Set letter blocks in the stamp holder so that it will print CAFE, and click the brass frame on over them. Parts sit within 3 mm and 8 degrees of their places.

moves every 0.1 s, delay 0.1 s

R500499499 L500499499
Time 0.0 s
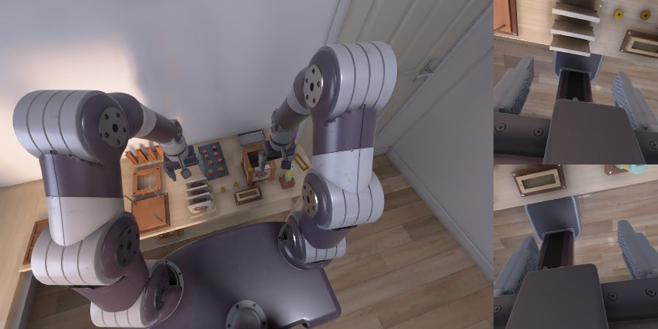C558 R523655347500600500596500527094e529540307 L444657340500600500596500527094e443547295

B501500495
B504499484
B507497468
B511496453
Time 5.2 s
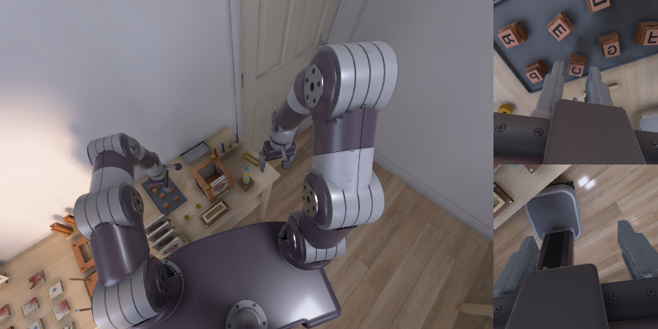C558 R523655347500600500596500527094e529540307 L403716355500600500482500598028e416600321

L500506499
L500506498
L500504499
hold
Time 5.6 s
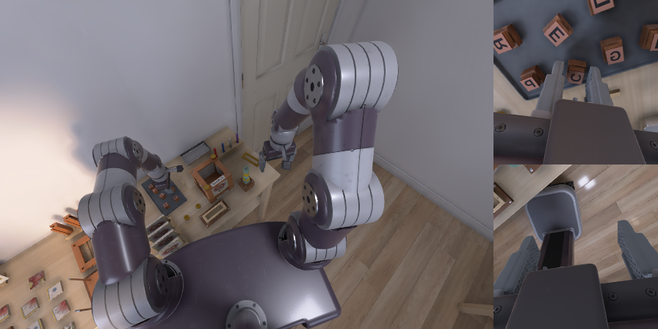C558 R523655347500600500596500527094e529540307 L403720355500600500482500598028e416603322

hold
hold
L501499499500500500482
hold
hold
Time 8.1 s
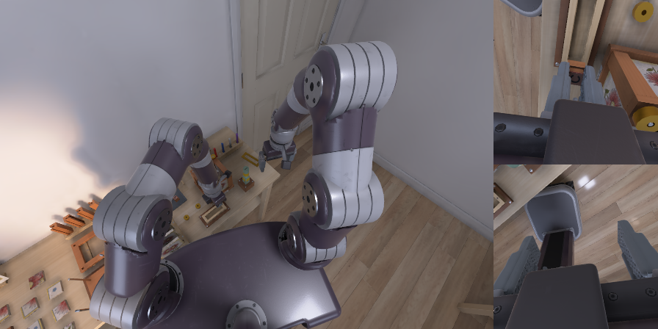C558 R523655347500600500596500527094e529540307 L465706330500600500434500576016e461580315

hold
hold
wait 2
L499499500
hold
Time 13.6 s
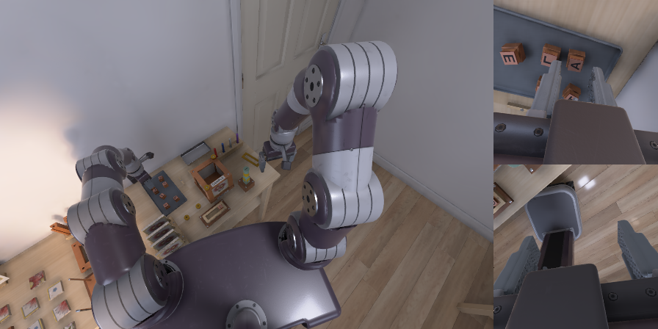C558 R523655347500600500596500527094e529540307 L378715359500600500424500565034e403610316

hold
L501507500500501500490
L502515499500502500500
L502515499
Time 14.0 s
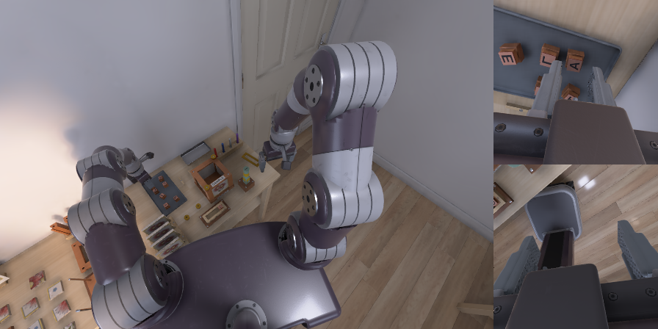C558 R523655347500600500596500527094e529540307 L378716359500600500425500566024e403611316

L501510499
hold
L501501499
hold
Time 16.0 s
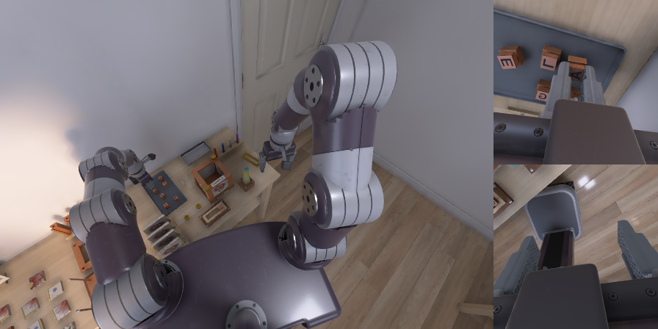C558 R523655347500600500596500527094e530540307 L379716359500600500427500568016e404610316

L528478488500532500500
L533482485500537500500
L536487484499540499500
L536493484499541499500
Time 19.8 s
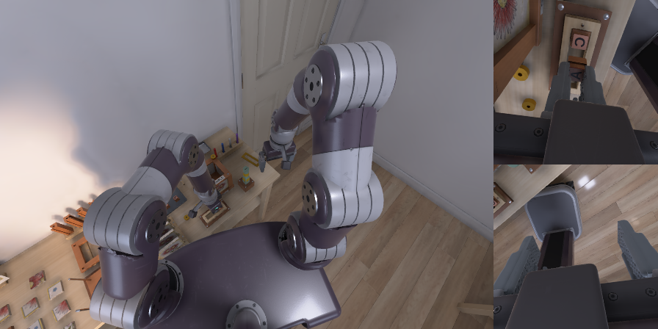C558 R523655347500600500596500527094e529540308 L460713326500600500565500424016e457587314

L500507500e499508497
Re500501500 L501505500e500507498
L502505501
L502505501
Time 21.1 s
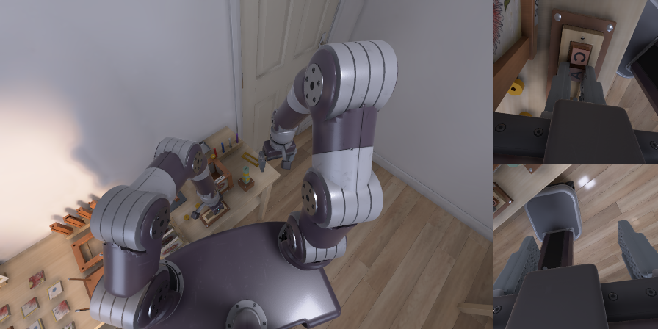C558 R523655347500600500596500527094e529540307 L461719327500600500565500424018e458594314

hold
L500495499
L500487499
L496481495500496500506
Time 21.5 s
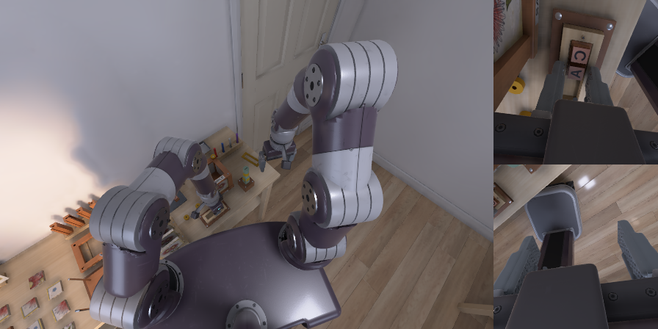C558 R523655347500600500596500527094e529540307 L461718327500600500565500424028e458593314

L489481487499490500500
L478483487498484500500
L467485495498480500500
L458488510499478499500
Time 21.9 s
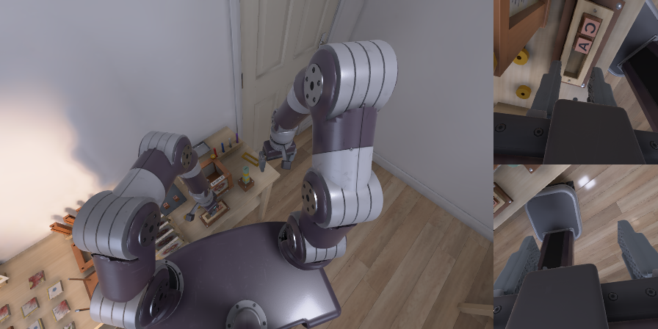C558 R523655347499600500596501527094e529540308 L455711324500600499577499436034e454586312

L451492525500478498500
L447496535501478499500
L446499538501477500500
L447501538501476501500
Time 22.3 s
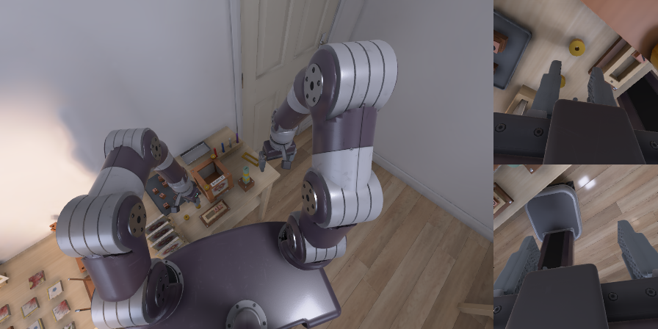C558 R523655347499600500596500527094e529540307 L435708335503600499593497464034e438584313

L447502538501476502500
L446502539500476502500
L446502539500476502500
L447503539500475502500
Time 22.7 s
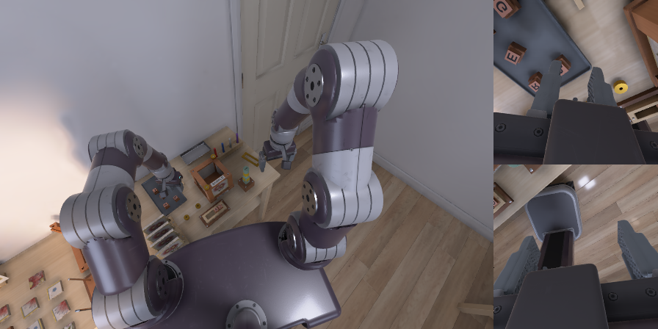C558 R523655347499600500596500527094e529540307 L413709351502600500600498497034e424590317

L448504538500475502500
L452506535501477502500
L458508530501481502500
L469511522501486501500
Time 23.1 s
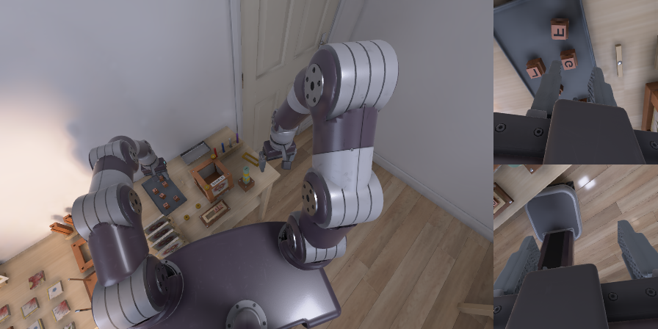C558 R523655347500600500596500527094e530540307 L393711366501600500595499531034e414604320

L482513513501491501500
L492511505
hold
hold
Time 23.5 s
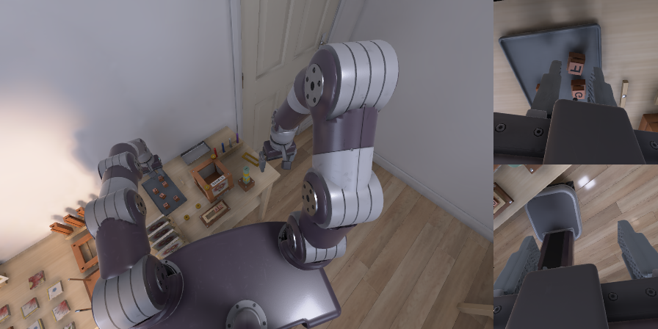C558 R523655347500600500596500527094e530540307 L386716371501600500591500541034e410618320

hold
hold
hold
L500506500500499500494
L501512500
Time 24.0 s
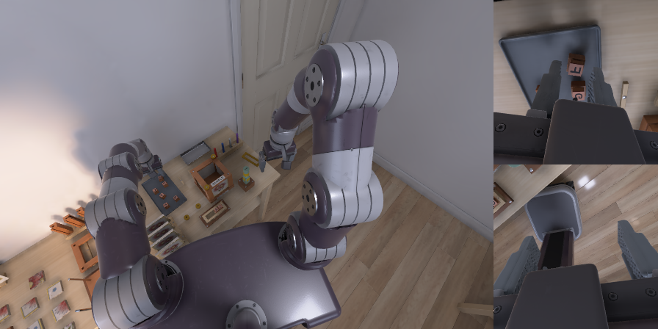C558 R523655347500600500596500527094e529540307 L386716371500600500591500541034e410618320

L501512499
L500508499
L500504499
hold
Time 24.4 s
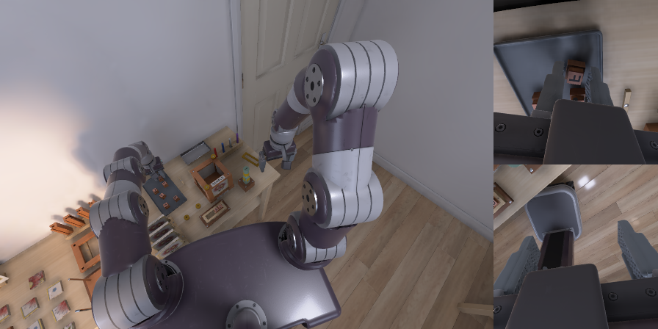C558 R523655347500600500596500527094e529540307 L386720372500600500591500541028e410623320

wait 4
L501499499
hold
hold
L501498499
hold
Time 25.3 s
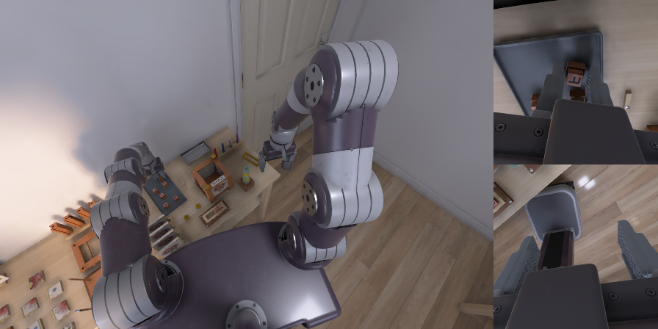C558 R523655347500600500596500527094e529540307 L386721372500600500591500541028e410624320

L501499498500500500482
hold
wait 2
L500498499
L500490499
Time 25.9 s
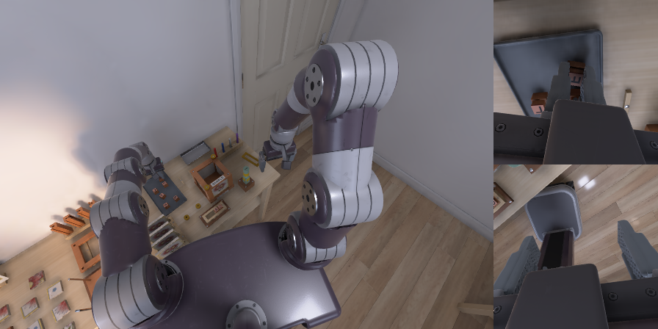C558 R523655347500600500596500527094e529540307 L386721372500600500591500541016e410624320

L502481499500499500500
L507475495500495500500
L515475489500489500500
L526475482500480500500
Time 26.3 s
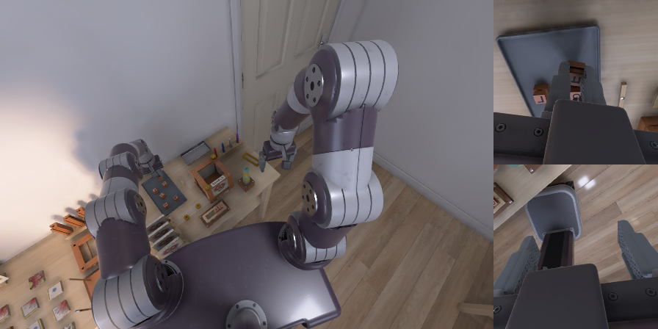C558 R523655347500600500596500527094e530540307 L388715371500600500590500544016e411616320

L535478475499473499500
L541484471499469499500
L543491469499467499500
L544496469499467499500
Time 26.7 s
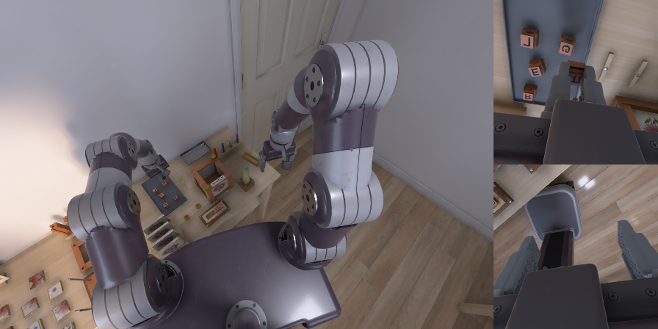C558 R523655347500600500596500527094e529540307 L400706362500600501569500572016e417597319

L544499469500468499500
L543500470500468500500
L544500469500467499500
L544499469500467499500
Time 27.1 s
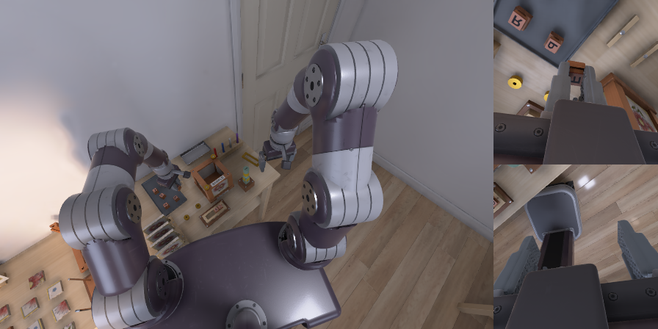C558 R523655347500600500596500527094e529540307 L418706349500600501529499596016e426588316

L544499469500468499500
L544499469499468499500
L543500469499468499500
L542501470500469499500
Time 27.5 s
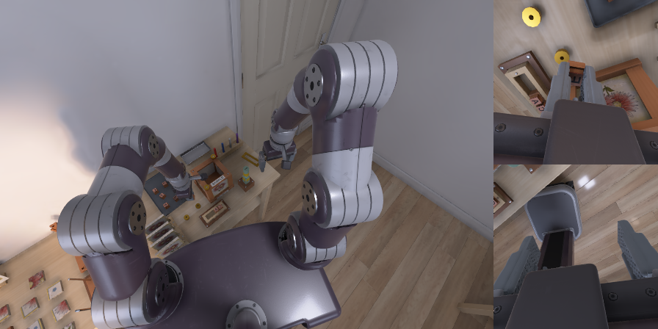C558 R523655347500600500596500527094e529540307 L436706337500600501482499598016e438583314

L539504472500471499500
L533507477500475500500
Re500500501 L525509482499480500500e521508495
Re500500502 L515512490500488500500e513512492
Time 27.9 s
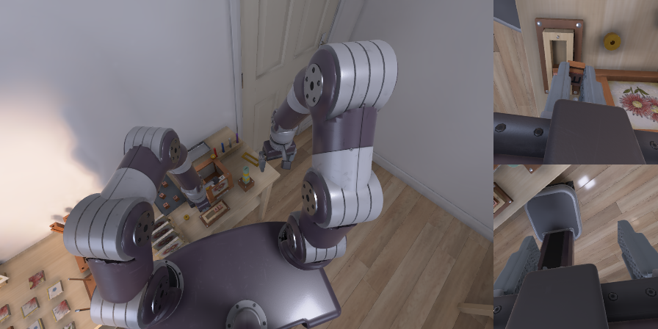C558 R523655347500600500596500527094e529540308 L452707325500600500444500583016e450582312

Re500500502 L507512496500495500500e505514493
L502508498
hold
hold
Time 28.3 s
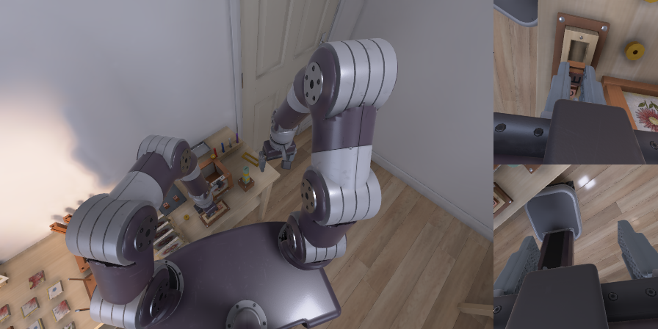C558 R523655347500600500596500527094e529540308 L456712323500600500435500576016e454586310

hold
L500505499
L500510499
Re500500501 L500510499e500511498
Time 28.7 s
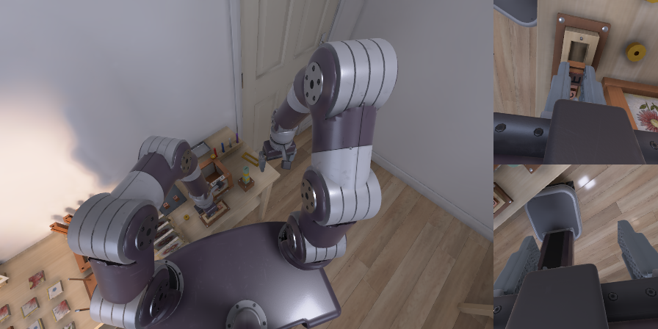C558 R523655347500600500596500527094e529540308 L456714323500600500435500576016e454587310

L500507500e499507497
Re500501501 L501505500e500506498
L502505500
L503506500
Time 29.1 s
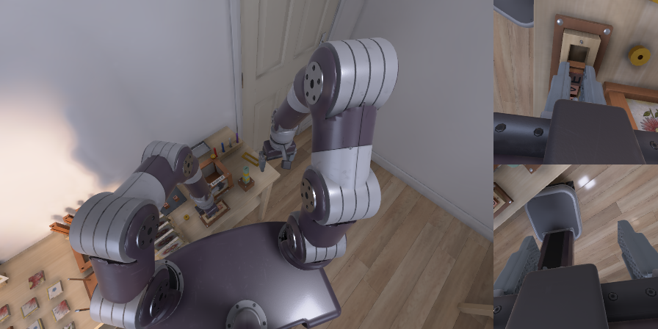C558 R523655347500600500596500527094e529540308 L457716323500600500435500576016e454591310

L502506500
L502505500
L501504499
hold
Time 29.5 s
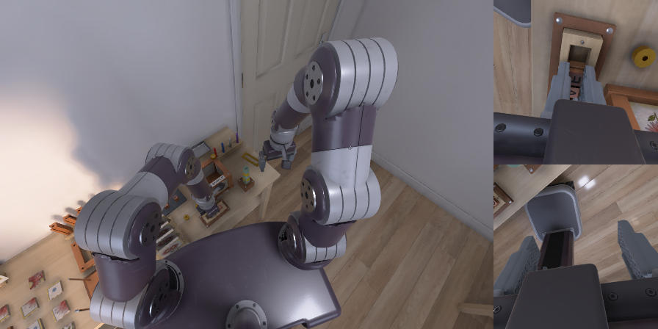C558 R523655347500600500596500527094e529540308 L457719323500600500435500576016e455593310

hold
hold
L501500499500500500512
hold
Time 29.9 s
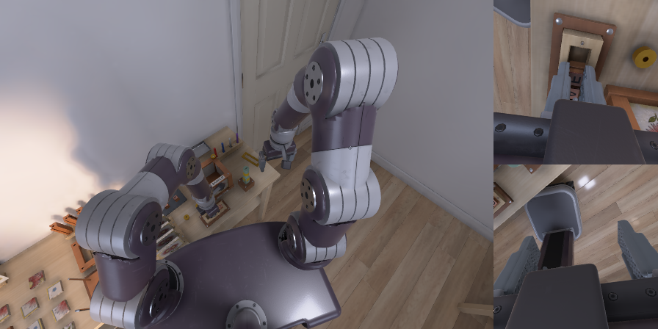C558 R523655347500600500596500527094e529540308 L457719324500600500435500576016e455594310

hold
hold
L499495498
L499487499
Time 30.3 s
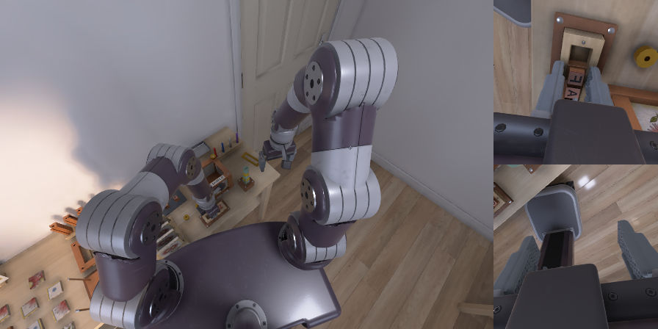C558 R523655347500600500596500527094e529540308 L457719323500600500435500576028e455594310

L494481500501499500506
L485480502501497500500
L471484507500494500500
L456488515500492500500
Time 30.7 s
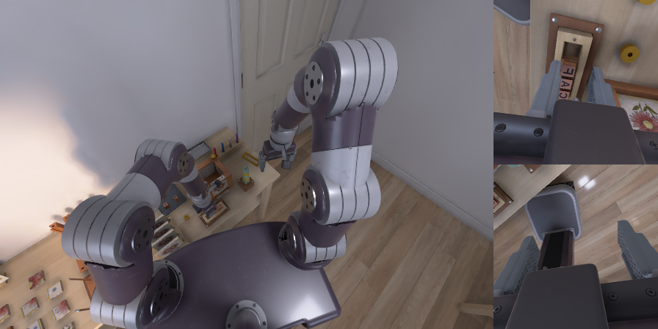C558 R523655347499600500596500527094e529540308 L453712324500600501433499574034e452588309

L446493520500491500500
L441496523500491500500
L440499522499490500500
L439499522500490501500
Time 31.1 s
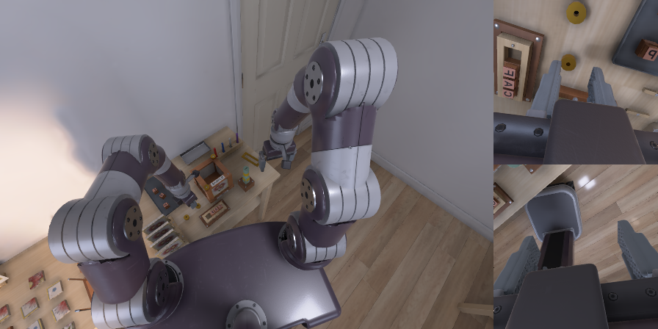C558 R523655347499600500596500527094e529540308 L431710333501600500424501565034e436586310

L439500522500490501500
L441501521500490501500
L446504519500491501500
L455507516500493502500
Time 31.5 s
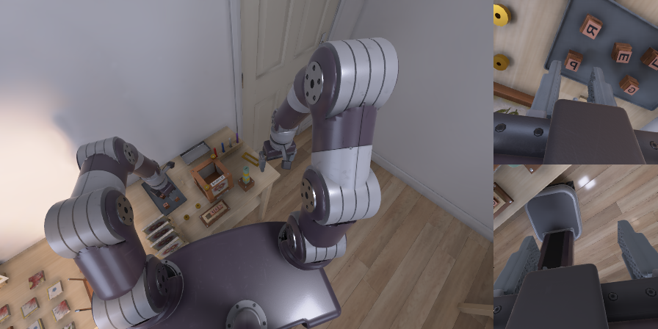C558 R523655347499600500596500527094e529540308 L407710343501600500415501553034e420591312

L467510511500494502500
L482512506
L492510502
hold
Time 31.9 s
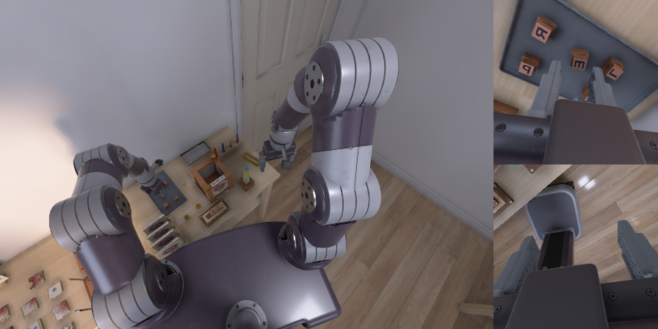C558 R523655347500600500596500527094e530540307 L395715347501600499412501547034e412599312

L500500500
hold
hold
hold
L500506500500499500494
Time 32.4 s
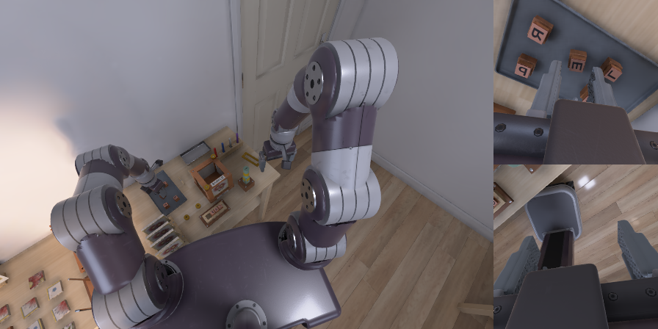C558 R523655347500600500596500527094e529540308 L395715347500600500412500547034e412600313

L500513500
L500513500
L501509499
L501504499501500500500
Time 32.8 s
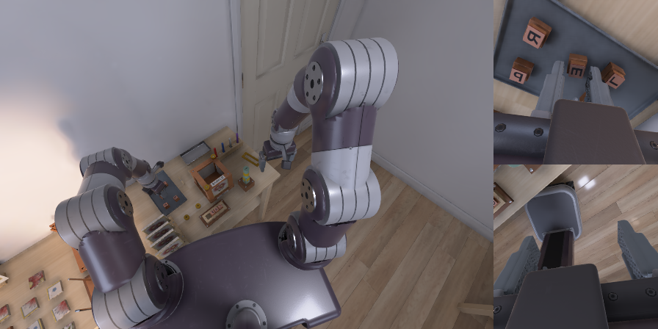C558 R523655347500600500596500527094e529540308 L395720347500600500411500546028e411604313

hold
hold
hold
L500499499500500500482
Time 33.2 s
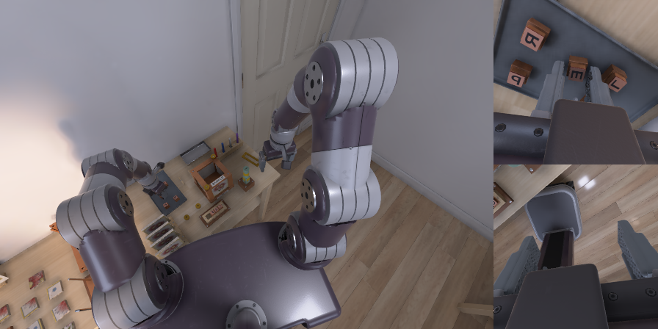C558 R523655347500600500596500527094e529540308 L395721347500600500411500546028e411605314

hold
hold
hold
L501497499
L501489499500500500490
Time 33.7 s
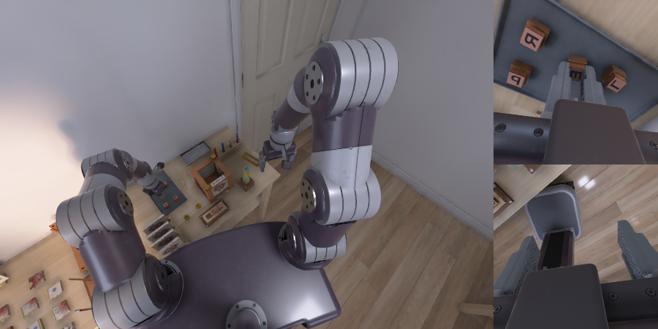C558 R523655347500600500596500527094e529540308 L395721347500600500411500546016e411605313

L501481499500502500500
L505478497500510500500
L511479494500519500500
L517481491500529499500
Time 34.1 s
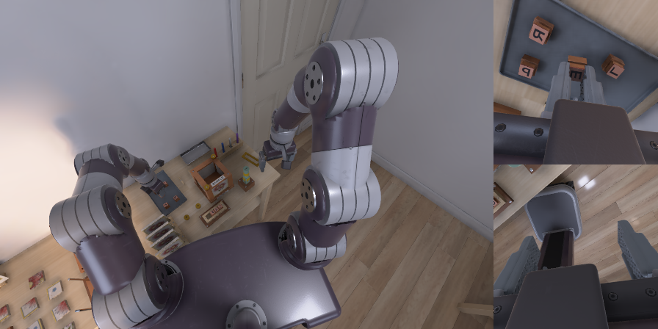C558 R523655347500600500596500527094e529540308 L396714347500600501416499554016e412599313

L522483489500537499500
L524486489500542499500
L525489488500544499500
L526492487500543498500
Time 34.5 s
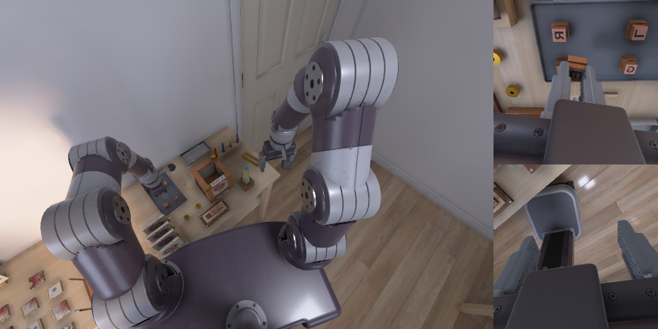C558 R523655347500600500596500527094e529540308 L405707342501600501457499590016e417590311

L526494487500543498500
L526496487500543498500
L526498486499543498500
L526499487499543498500
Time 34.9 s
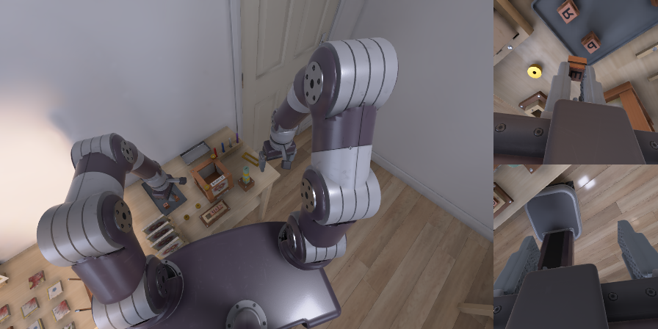C558 R523655347500600500596500527094e529540308 L416705337503600500518500598016e422585309

L526500486499543498500
L526500486499543498500
L525500486499543498500
Re500500501 L525499487498543499500e519499496
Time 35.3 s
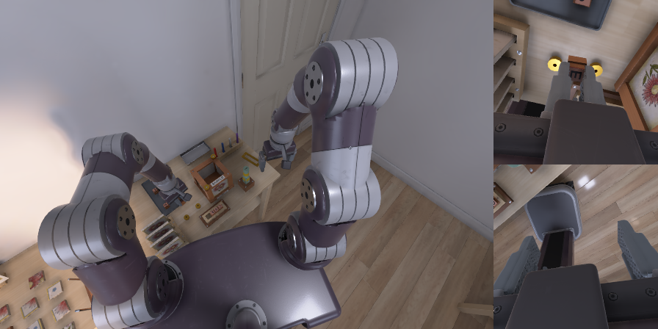C558 R523655347500600500596500527094e529540308 L427705332504600496573500569016e429584309

L525499486498543499500
L525499486498543499500
L525499486498543499500
L524499486498543500500
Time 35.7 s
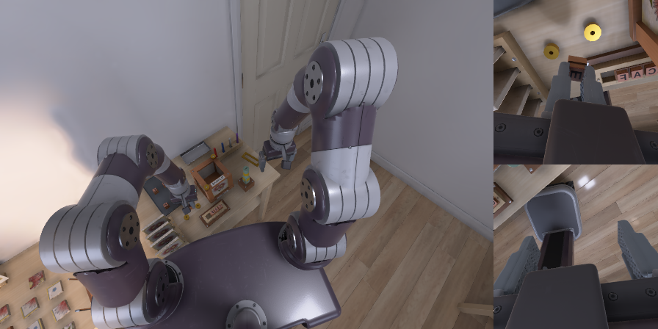C558 R523655347500600500596500527094e529540308 L437705326501600491599500513016e437583308

L524500487499543500500
L524502488498542500500
L523503490498540501500
L519506493498535501500
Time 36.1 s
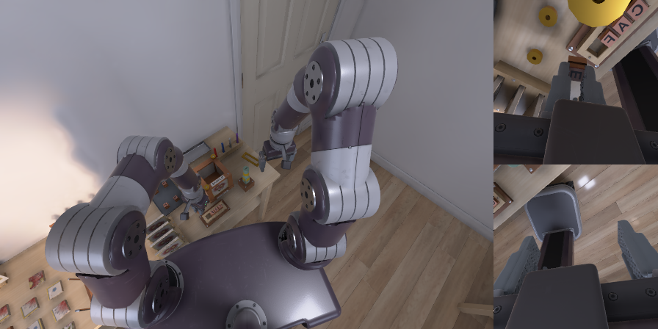C558 R523655347500600500596500527094e529540308 L447706321494599490588501452016e447582307

L515508495498528500500
L509511496499517500500
L504511498500508500500
L501508498
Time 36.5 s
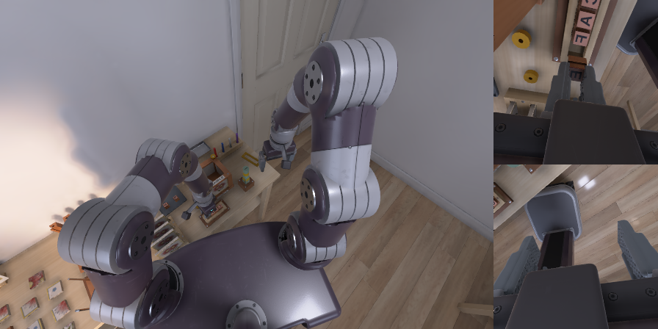C558 R523655347500600500596500527094e529540308 L452710320490599491566500425016e454586307

hold
hold
hold
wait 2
L499499500
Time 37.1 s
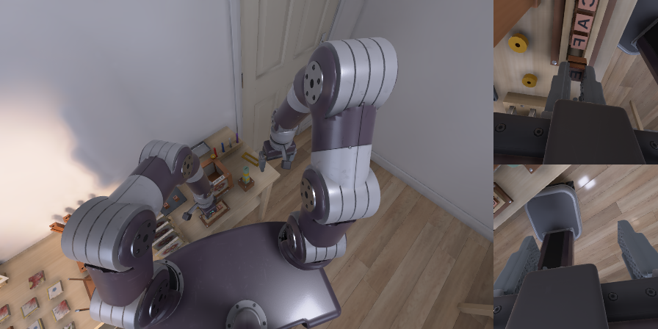C558 R523655347500600500596500527094e529540308 L453711319490599491565500424016e455588307

hold
L499500499
hold
hold
